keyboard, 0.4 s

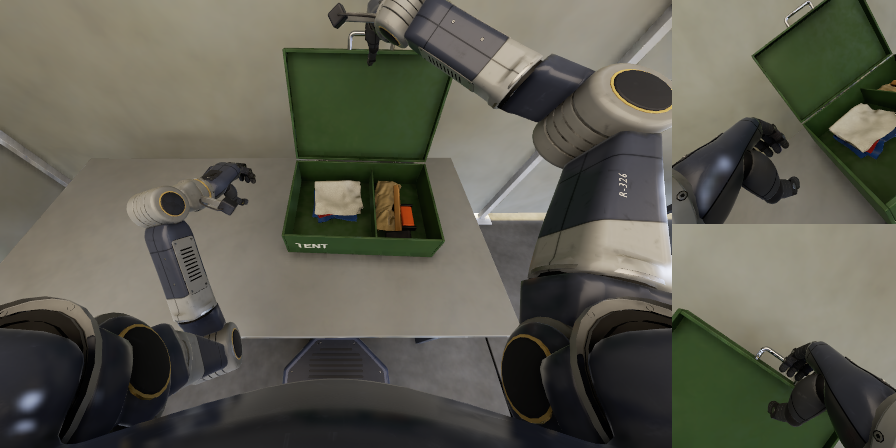R 85 228 664, -2 85 53, 0 -53 85, 47, tips 15 16 125, 21 77 126, 4 78 126, -12 78 122, -28 80 110. L -241 462 407, 15 93 34, -18 37 -91, 45, tips 15 -17 124, 21 -77 125, 4 -77 125, -13 -78 122, -28 -80 109. Base. Head 0 57. Camera 719, 0 84 54, 100 0 0

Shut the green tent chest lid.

R> r31 w49 i3 e2 l1 index 0 1 0 L> a54 f8 s42 i4 q4 j3 z5 thumb 0 2 0 index 0 -2 0 middle 0 -2 0 ring 0 -1 0 little 0 -2 0
